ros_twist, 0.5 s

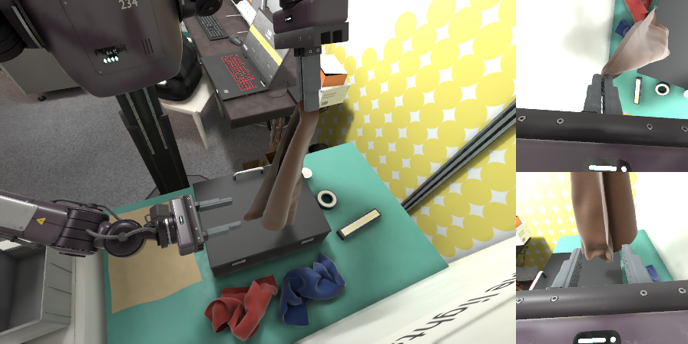R 542 35 338, 21 96 -17, 98 -21 0, 50. L 565 162 612, 49 -10 -87, -85 18 -50, 2. Base. Camera 764 -74 848, -46 35 -82, 55 83 6

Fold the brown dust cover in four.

right_twist: {linear: {x: 0.000, y: 0.000, z: 0.000}, angular: {x: 0.00, y: 0.00, z: 0.00}}
right_gripper: {position: 0.050}
left_twist: {linear: {x: 0.000, y: 0.000, z: 0.000}, angular: {x: 0.00, y: 0.00, z: 0.00}}
left_gripper: {position: 0.000}
cmd_vel: {linear: {x: 0.000, y: 0.000}, angular: {z: 0.000}}
